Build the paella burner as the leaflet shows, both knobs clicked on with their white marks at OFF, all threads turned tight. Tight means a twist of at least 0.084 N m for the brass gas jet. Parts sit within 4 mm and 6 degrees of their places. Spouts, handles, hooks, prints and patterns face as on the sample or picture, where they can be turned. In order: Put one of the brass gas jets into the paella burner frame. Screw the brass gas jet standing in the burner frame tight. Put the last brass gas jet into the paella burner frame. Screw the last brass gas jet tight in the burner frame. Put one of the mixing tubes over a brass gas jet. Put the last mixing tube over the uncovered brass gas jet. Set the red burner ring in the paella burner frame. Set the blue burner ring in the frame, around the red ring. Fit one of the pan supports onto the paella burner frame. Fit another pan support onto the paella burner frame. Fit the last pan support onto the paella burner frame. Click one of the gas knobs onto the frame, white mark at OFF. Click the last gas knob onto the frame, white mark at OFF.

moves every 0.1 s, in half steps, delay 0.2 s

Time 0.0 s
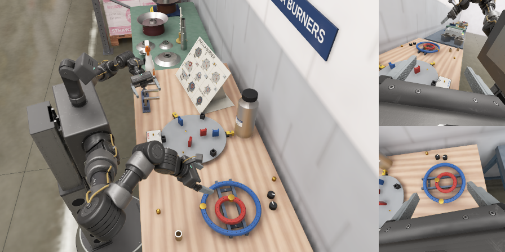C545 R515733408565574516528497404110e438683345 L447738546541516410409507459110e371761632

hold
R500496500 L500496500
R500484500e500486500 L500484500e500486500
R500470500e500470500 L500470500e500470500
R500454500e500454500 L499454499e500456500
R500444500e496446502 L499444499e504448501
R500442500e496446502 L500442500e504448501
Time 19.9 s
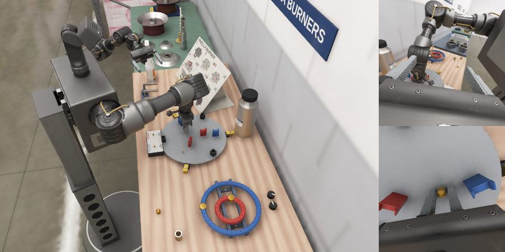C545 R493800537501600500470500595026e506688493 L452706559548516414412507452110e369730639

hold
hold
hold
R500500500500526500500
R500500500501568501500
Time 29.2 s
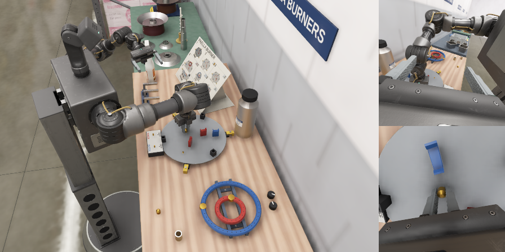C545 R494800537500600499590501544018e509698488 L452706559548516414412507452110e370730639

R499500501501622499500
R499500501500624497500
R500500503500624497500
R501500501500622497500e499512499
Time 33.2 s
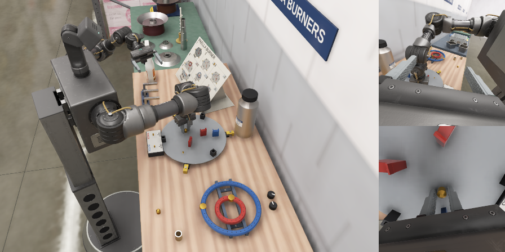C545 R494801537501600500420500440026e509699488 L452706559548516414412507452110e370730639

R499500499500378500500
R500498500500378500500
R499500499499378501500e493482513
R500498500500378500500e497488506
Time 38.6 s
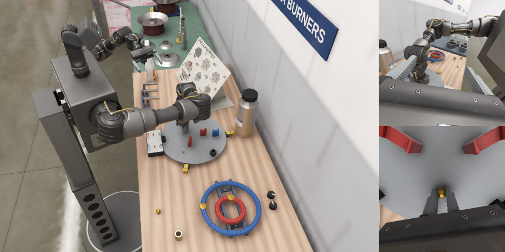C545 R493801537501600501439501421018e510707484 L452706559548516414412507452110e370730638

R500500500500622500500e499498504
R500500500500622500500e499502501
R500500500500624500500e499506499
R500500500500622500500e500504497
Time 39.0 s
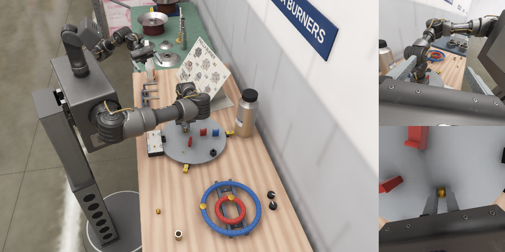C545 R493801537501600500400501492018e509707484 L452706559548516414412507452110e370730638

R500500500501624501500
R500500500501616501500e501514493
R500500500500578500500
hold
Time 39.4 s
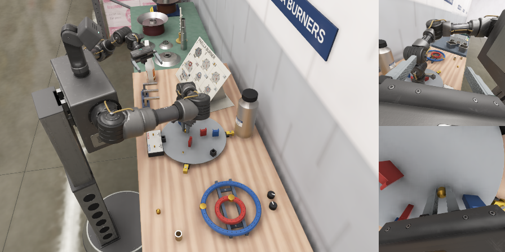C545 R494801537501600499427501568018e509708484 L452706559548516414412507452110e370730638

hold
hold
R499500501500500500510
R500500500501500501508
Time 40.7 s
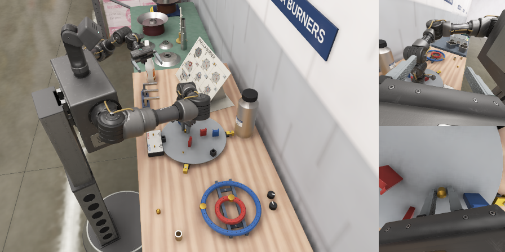C545 R493801537500600500419500558026e509707485 L452706559548516414412507452110e370730638

R500500500500384500500e496470516
R500500500500382500500
R500500500500384500500
R500500500500382500500e493468516
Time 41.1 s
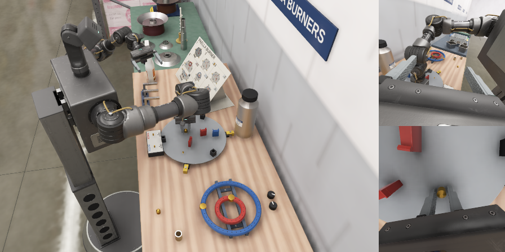C545 R493801537500600500402500482026e509701487 L452706559548516414412507452110e370730638

R500500500500382500500
R500498500500384500500
R500498500500382500500
R499500499500382500500e495482511
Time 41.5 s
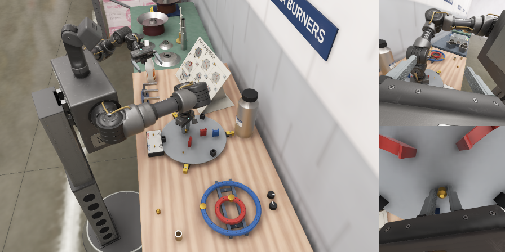C545 R493801537500600500444500417026e508695490 L452706559548516414412507452110e370731639

R500500500500382500500e494490506
R500500500500390500500e500500500
R500500500500426500500
R501500499500468500500
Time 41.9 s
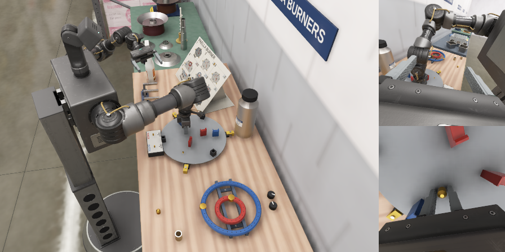C545 R493801537500600500519500402026e507691492 L452706559548516414412507452110e370730639

hold
hold
hold
R500498500500500500474
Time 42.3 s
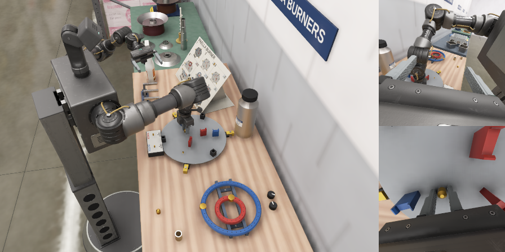C545 R494801537500600500550500413026e507691492 L452706559548516414412507452110e370731639

hold
hold
hold
R497500500500524500500
R497500500500564500500
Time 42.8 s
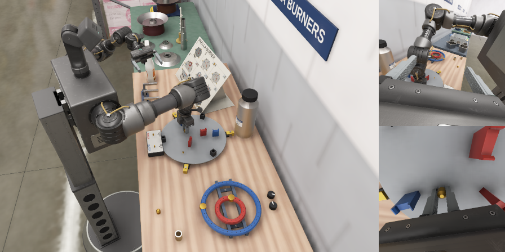C545 R494801537500600500550500413018e507691492 L452706559548516414412507452110e370731639

R497500500500598500500
R499500501500612500500
R499500501500620500500
R499500501501624499500e505530486
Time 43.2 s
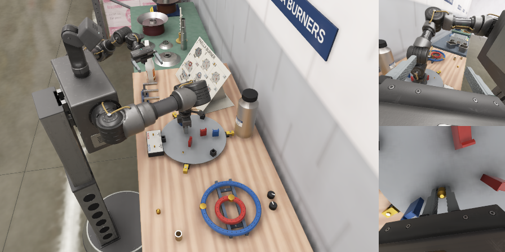C545 R494801537500600500510500401019e508694490 L452706559548516414412507452110e370731639

R499500501501622499500
R500502500500622500500
R500502500501620501500
R500502500503622500500e504530487
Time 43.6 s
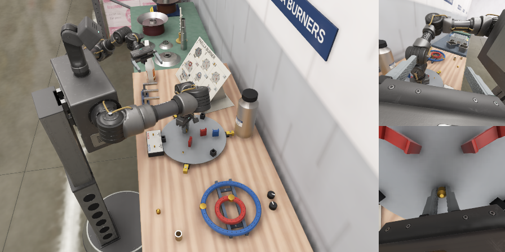C545 R493801537501600500437500422019e509700488 L452706559548516414412507452110e370730638

R501502499501620499500
R500502500500622500500
R500502497500620500500e499514499
R500502497500622500500
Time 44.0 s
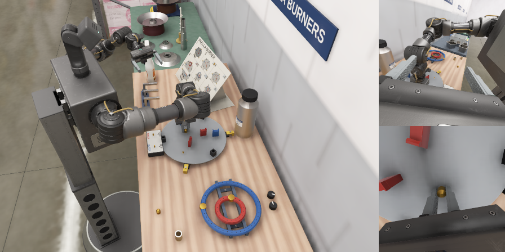C545 R493801537501600500401501488019e509706485 L452706559548516414412507452110e370730638

R499502499500620500500e500514494
R499502499500620500500
R499502499500596500500
R499502499500558500500
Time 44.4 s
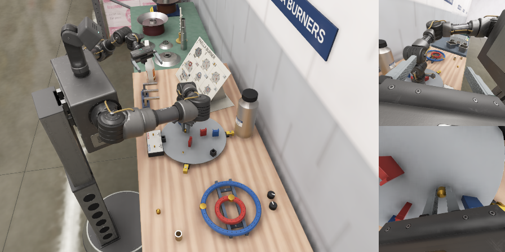C545 R494801537500600499421501561019e509709484 L452706559548516414412507452110e370730638

hold
hold
hold
R500502500500504500514
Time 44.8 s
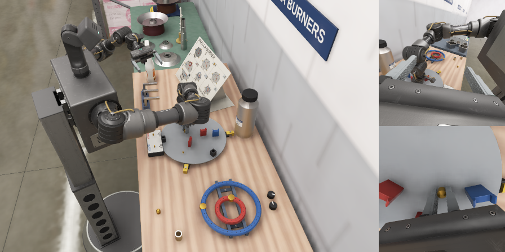C545 R493801537500600499445500583019e509711483 L452706559548516414412507452110e370730639

hold
hold
hold
R500498500
R500490500e502484504 L501500499504498501500
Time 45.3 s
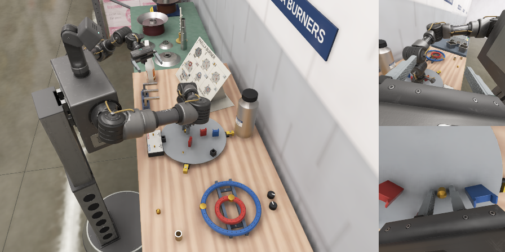C545 R493801537500600499446500584033e509712483 L452706559548516414412507452110e370731638

R500478497e506468503 L504500498510496504500
R503456491500496500500e513450495 L507498496519494509500
R508438477500494500500e521432484 L511496494527492515500
R517426456500488500500e530418462 L514496494534488516500
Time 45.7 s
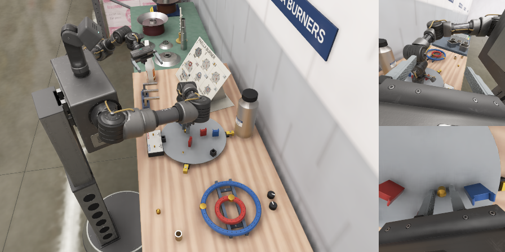C545 R494799537500600500446500584033e510709483 L452706559549519415413508452110e371729639

R524428432500484500500e535422443 L514496494537486516500
R530438410500480500500e538420420 L514496494537486516500
R536450396500480500500e536434404 L514494494537486516500e572390505
R537466389499480501500e531454392 L514496497537484516500e564374500
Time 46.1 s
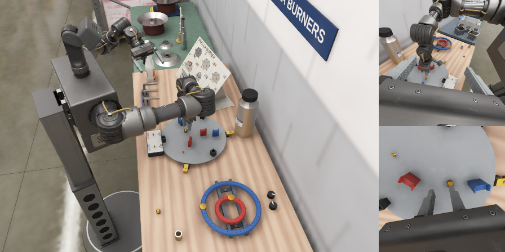C545 R496787529501600500440501580033e515695477 L455706558552540425416509447110e383716642

R538476387499480501500e527472385 L514494500539482515500e559360496
R540490386499480501500e520484384 L514494500537482513500e553358482
R538498387500480500500 L514492500538482512500e554356469
R534512394500480500500 L513492498538482512500e550356459
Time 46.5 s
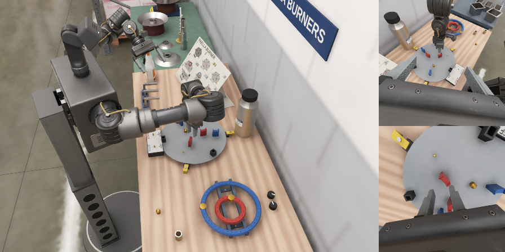C545 R503779508500600500430500571033e521685456 L458705557553563443420514441110e396693642

R532520406500482500500 L511490500537482510500e544358445
R525524430499486501500 L513490501537482510500e537360435
R516522457499492501500 L513492501536482509500e532366423
R507512481 L511492503537482508500e532376417
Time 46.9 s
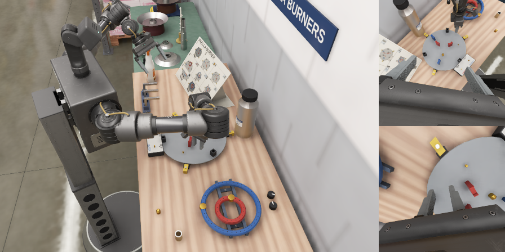C545 R510780487500600500421500561033e523685434 L460704557553578468426524437110e405665635

R501504493 L510492504533482506500e528396416
L507494501526486505500e521424432
L506496500517492502500e510450452
hold
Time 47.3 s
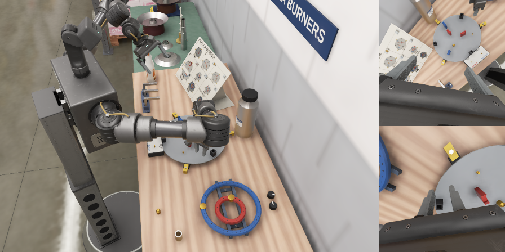C545 R512783482499600500419500558033e522686429 L463702557551586494433535435110e412641619

L500500503503498500500
R500500503
hold
hold
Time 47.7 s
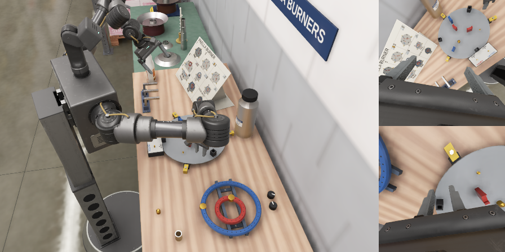C545 R512783481500600500419500558033e522686429 L464702557550587503435540435110e413635613

L500498497 B500500496
B500500484
B500500466
R501500496 L501500496 B500500450
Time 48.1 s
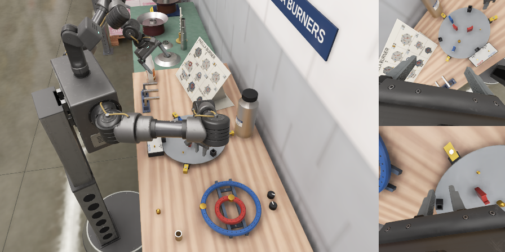C545 R512783481500600500419500559033e522686428 L464702557550587503435540435110e413635613

B500500440
R501500493501500499500 L503500491 B500500435
B500500434
B500500440
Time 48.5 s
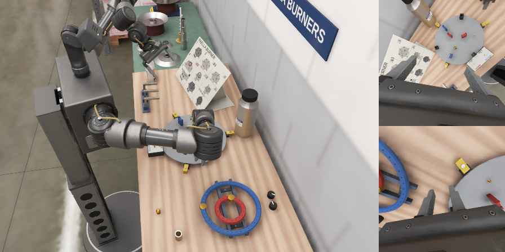C545 R510783464499600500428500569033e513686410 L472702546550587496427540445110e430635607

B500500450
B500500463
R499500504 B500500481
L499500504 B496500495
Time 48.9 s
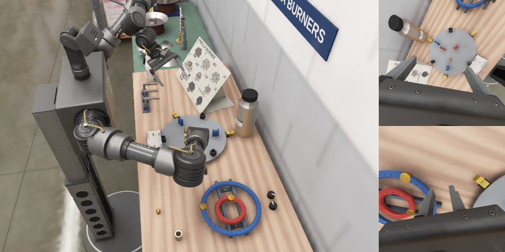C545 R504783440500600500441500581033e496686387 L481702527548587487418540459110e451635596

R500500506 B483500501
B467500502
L486494500 B455500502
B448500501
